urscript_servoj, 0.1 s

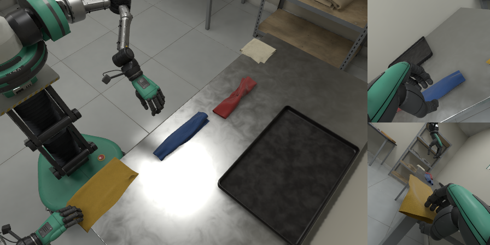R joints 49 28 -47 34 128 -85 -113, 518 -174 0, 2 60 -80, 0 80 60, 32, tips 14 24 124, 21 71 125, 4 70 126, -13 71 122, -28 73 109. L joints 33 81 -40 129 39 -55 57, 474 280 166, 17 -2 -98, -98 1 -17, 33, tips 15 -23 124, 21 -71 125, 4 -71 125, -13 -71 122, -28 -73 110. Torso joints 292. Base. Camera 1024 -128 1042, -39 42 -82, 74 67 0
servoj([0.8581, 0.4914, -0.8179, 0.5936, 2.2344, -1.4808, -1.9732]) # right
rq_move(171) # right
set_thumb([0.014, 0.024, 0.124]) # right
set_index([0.021, 0.071, 0.125]) # right
set_middle([0.004, 0.070, 0.126]) # right
set_ring([-0.013, 0.071, 0.122]) # right
set_little([-0.028, 0.073, 0.109]) # right
servoj([0.5680, 1.4085, -0.6899, 2.2434, 0.6854, -0.9541, 0.9942]) # left
rq_move(168) # left
set_thumb([0.015, -0.023, 0.124]) # left
set_index([0.021, -0.071, 0.125]) # left
set_middle([0.004, -0.071, 0.125]) # left
set_ring([-0.013, -0.071, 0.122]) # left
set_little([-0.028, -0.073, 0.110]) # left
set_torso([0.292])
set_base([0.000, 0.000, 0.0000])

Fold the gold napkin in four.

servoj([0.8736, 0.4626, -0.8093, 0.5252, 2.2450, -1.5167, -2.0025]) # right
rq_move(156) # right
set_thumb([0.015, 0.021, 0.124]) # right
set_index([0.021, 0.073, 0.126]) # right
set_middle([0.005, 0.072, 0.125]) # right
set_ring([-0.013, 0.073, 0.122]) # right
set_little([-0.028, 0.075, 0.109]) # right
servoj([0.5678, 1.4097, -0.6898, 2.2438, 0.6858, -0.9532, 0.9947]) # left
set_base([0.000, 0.000, -0.0001])
